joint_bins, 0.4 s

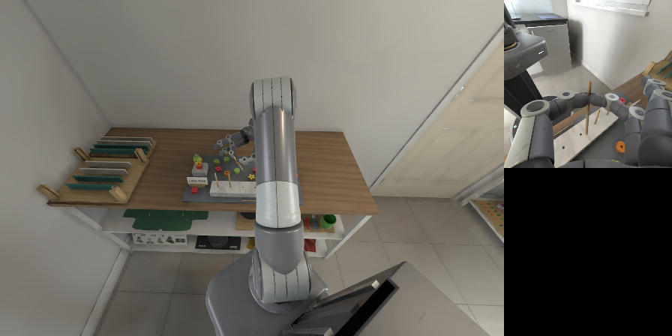R joints 28 44 -11 87 -22 149 -128, 478 -120 235, -30 89 -36, 95 32 0, 0, tips 0 -10 157, 30 99 174, 0 11 160, -30 100 174. Torso joints 701. Base. Head -33 49. Camera 5 114 787, 55 -36 -75, -55 -84 0

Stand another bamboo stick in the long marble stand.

146 135 123 151 170 118 136 0 128 128 128 128 128 128 128 128 128 128 128 128 127 128 128 128 128 128
